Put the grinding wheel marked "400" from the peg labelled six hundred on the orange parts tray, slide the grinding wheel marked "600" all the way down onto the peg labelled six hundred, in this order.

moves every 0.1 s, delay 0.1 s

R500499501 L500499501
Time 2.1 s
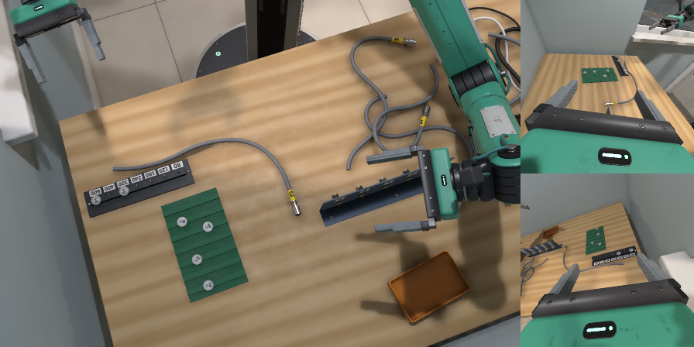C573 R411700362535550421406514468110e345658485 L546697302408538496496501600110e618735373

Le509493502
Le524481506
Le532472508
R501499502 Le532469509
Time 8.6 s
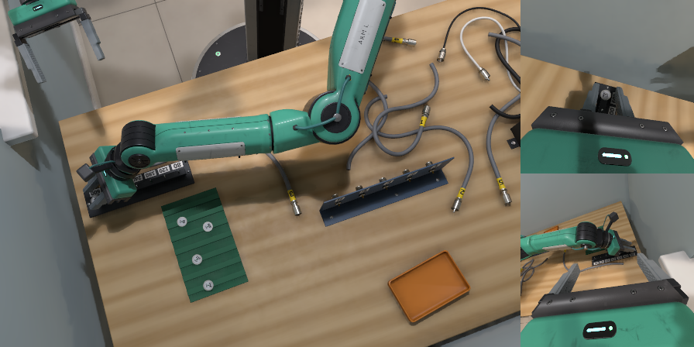C573 R410700362535550421406514468110e345658485 L407753313436571469457500590031e533714345

L501507501
hold
hold
hold
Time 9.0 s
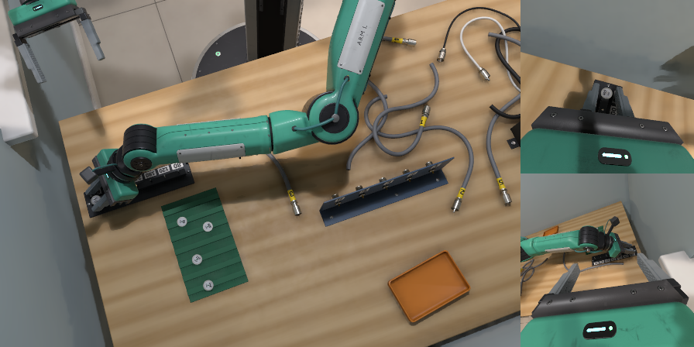C573 R410700362535550421406514468110e345658485 L407756313436571469457500590031e533715346

L501499500500500500486
hold
hold
hold
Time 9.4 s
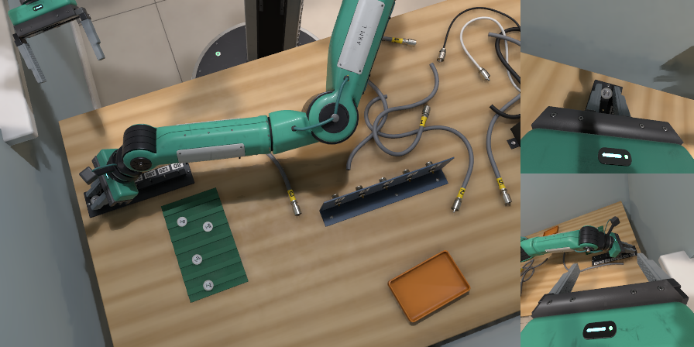C573 R410700362535550421406514468110e345658485 L406756313436571469457500590021e533715346

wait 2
L502493501
L502487501
L502484501
L501485501
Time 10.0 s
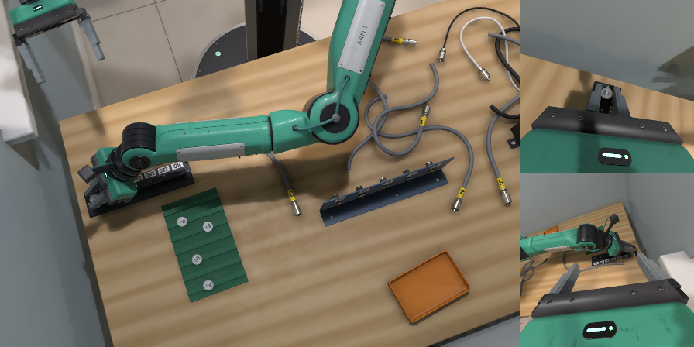C573 R410700362535550421406514468110e345658485 L407752313436571469457500590021e533714345

L501488501
L501491501
hold
L501497501
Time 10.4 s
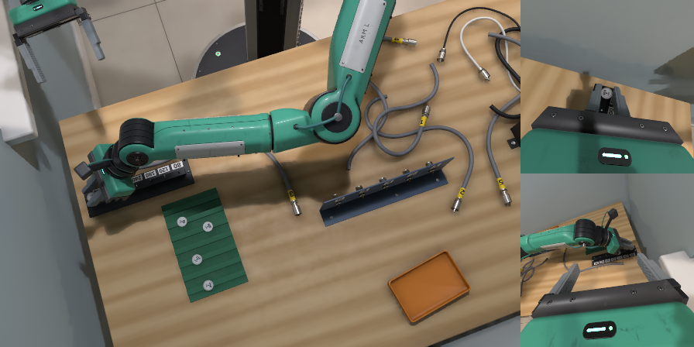C573 R410700362535550421406514468110e345658485 L407749313436571469456500590021e533712344

hold
hold
L509491498500498500500
L518483496500496500500
L530475493500495500500
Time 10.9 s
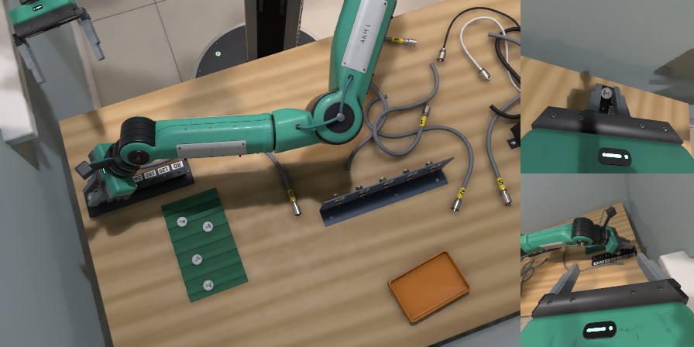C573 R410700362535550421406514468110e345658485 L410745312437571467454500589021e537711343

L538472492500494500500
L545473490500492500500
L548476489500492500500e538490491
L550480488500492500500e540491493
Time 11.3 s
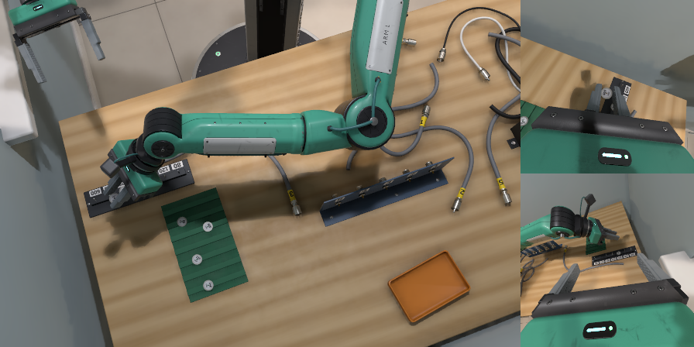C573 R410700362535550421406514468110e345658485 L428734308441571461445500583021e552707339

L551484488501492500500e541494496
L553489488501492500500e542497499
L554492487500492500500e542497501
L554496487500492500500
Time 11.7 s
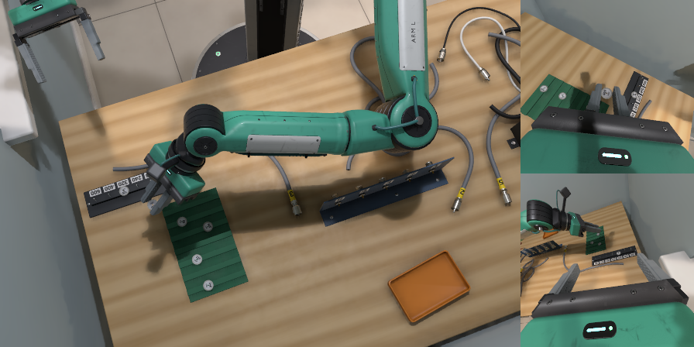C573 R410700362535550421406514468110e345658486 L450729302446571454435500576021e571705338

L554499487500492500500
L554500487500493500500
L554499487500493500500
L554499488500492500500
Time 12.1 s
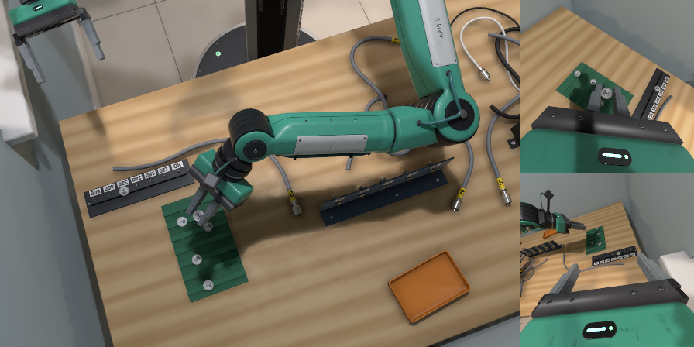C573 R410700362535550421406514468110e345658486 L473729297451570448427500568021e590706342

L554500488500492500500e540495513
L554500487500492499500
L554499487500492500500
L554499488500492500500
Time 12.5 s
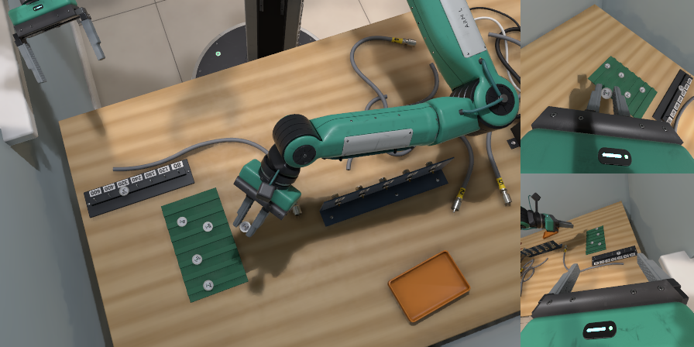C573 R410700362535550421406514468110e345658486 L496729291458571443419500559021e607704348

L555499487500493500500
L554500488500493500500e534492520
L554500488500492500500e533490521
L554498487500492500500
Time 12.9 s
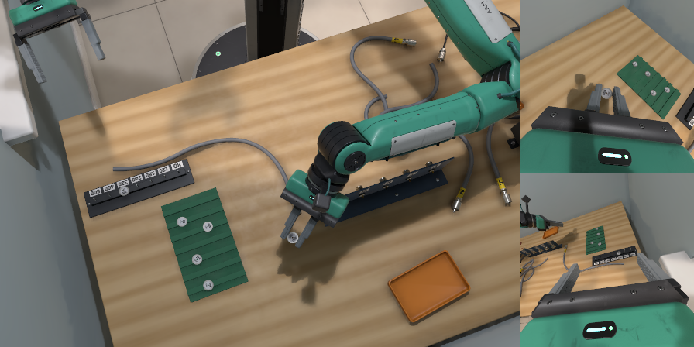C573 R411700362535550421406514468110e345658486 L520729286465570438413500550021e623701358

L554499487500492500500
L554500488500492500500
L554502488500492500500
L554503488500492500500
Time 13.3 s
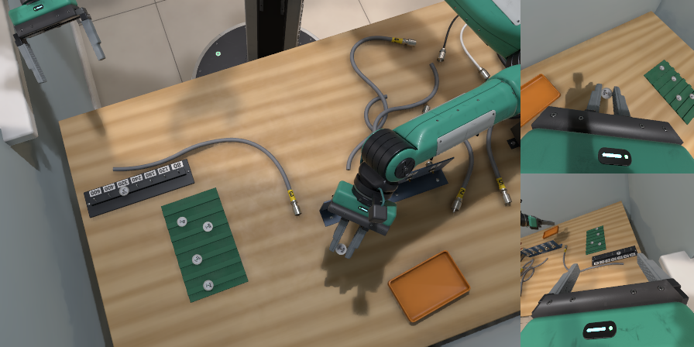C573 R411700362535550421406514468110e345658485 L543729280472571435408500539021e635698368

L554505488500492500500e520492521
L553509488500492500500e518492520
L552512489500492499500e515493518
L549516490500493499500
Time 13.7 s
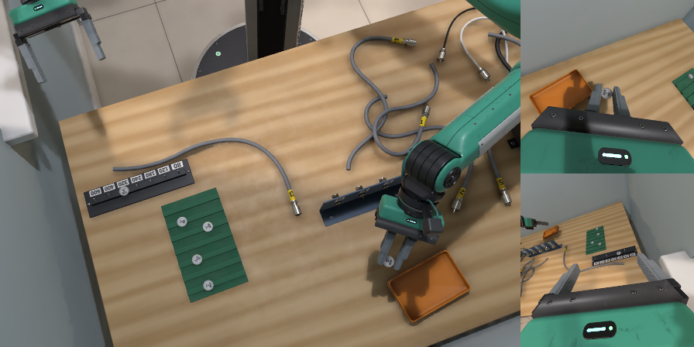C573 R411700362535550421406514468110e345658485 L566733275480571432404500528021e643694377

L545517490500493500500
L537517492500494500500
L529514494500495500500
L519511496500496500500
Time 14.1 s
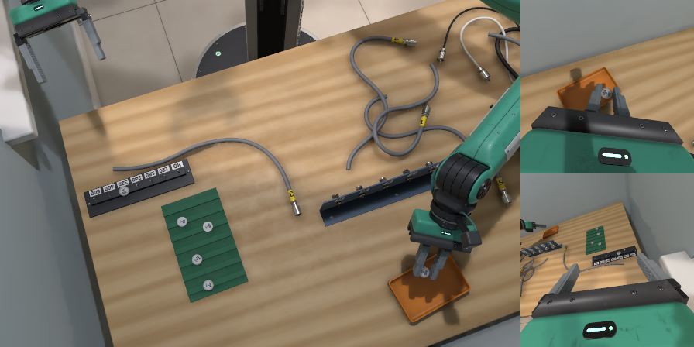C573 R411700362535550421406514468110e345658485 L582741271486571431402500520021e646694382

L512507498
L506503500
hold
hold
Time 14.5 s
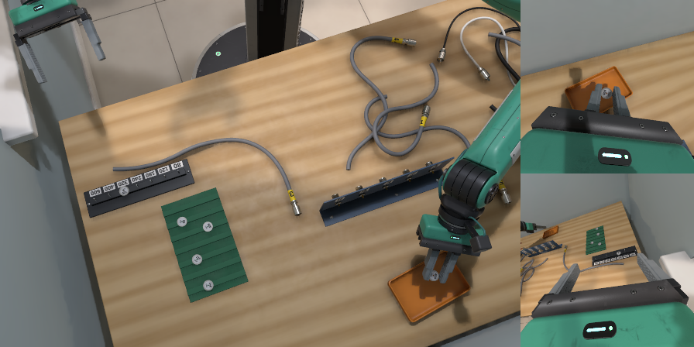C573 R411700362535550421406514468110e345658485 L585743270488571431402500518021e647694383

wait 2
L500499501
hold
L499499501
hold
L499499501
hold
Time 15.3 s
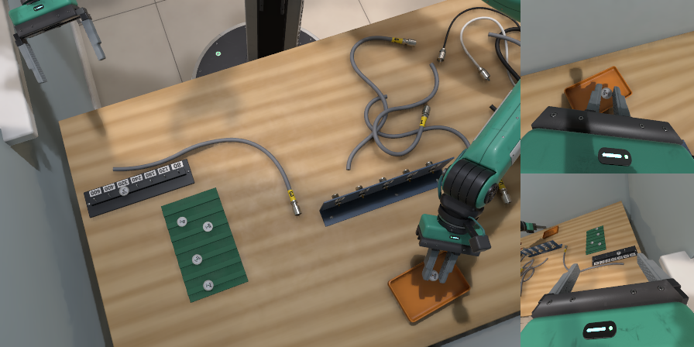C573 R411700362535550421406514468110e345658485 L585743270487571431402500518021e647695383

hold
L499508496
L499518491
L498522489
L498521490
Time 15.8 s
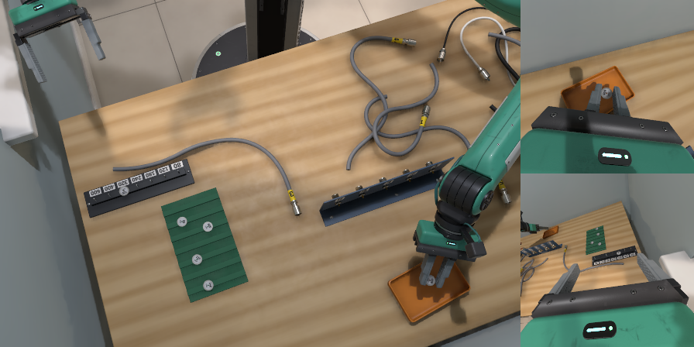C573 R411700362535550421406514468110e345658485 L584749267487571431402500518021e644698380

L499518493
L500513496
L500510499
L500509501
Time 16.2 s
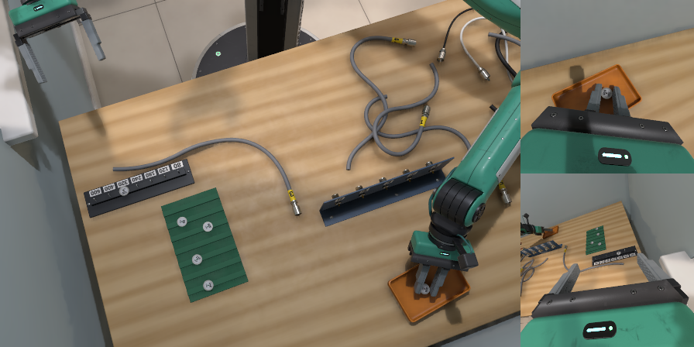C573 R411700362535550421406514468110e345658485 L584756264487571431402500518021e642701378

L500505501
hold
hold
L500498501499500500510
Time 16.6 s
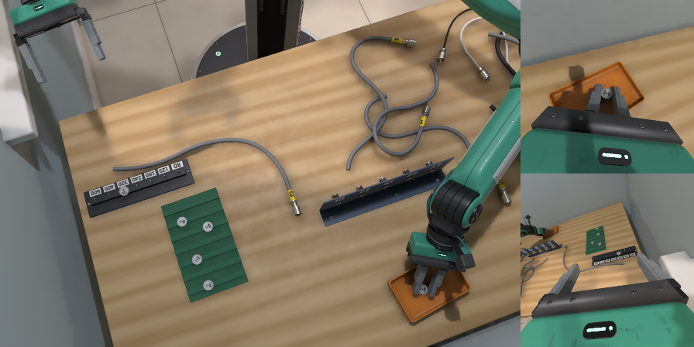C573 R411700362535550421406514468110e345658485 L584758264487571431402500518021e642701378

L500499501499500500508
L500499501500500500500e500496498
Le499497497
hold
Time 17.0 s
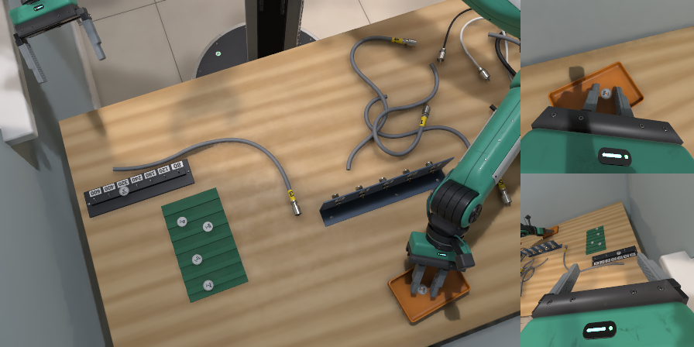C573 R411700362535550421406514468110e345658485 L584757264488571430402500518029e642700378

hold
hold
L498489502500501500500
L495477503500502500500
L489464504500504500500
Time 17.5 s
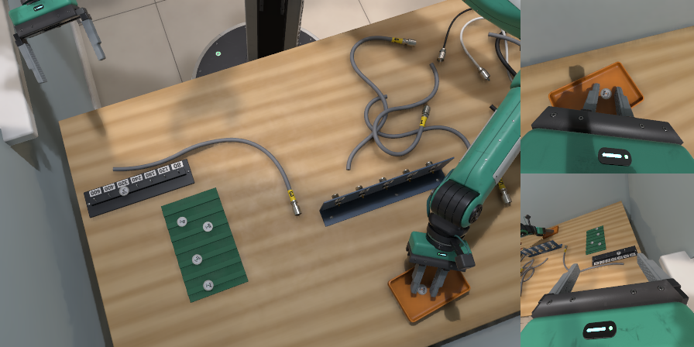C573 R411700362535550421406514468110e345658485 L584755264487571431402500519029e643699378

L482457506500505500500
L474457509500505500500
L466462512500506500500
L459469513500507500500
